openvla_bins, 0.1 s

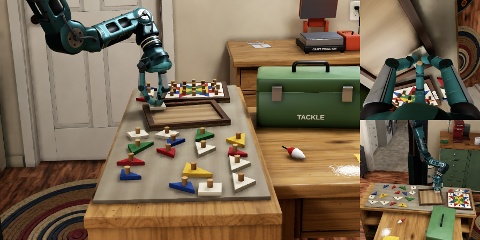R -70 -60 1808, 3 96 29, -61 -21 76, 8, tips 0 -13 152, 10 6 152, -10 6 152. Base. Camera 1407, -3 -96 -29

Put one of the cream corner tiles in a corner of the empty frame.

128 129 129 128 128 128 0 128 128 128 128 128 128 128 128 128 128 128 128
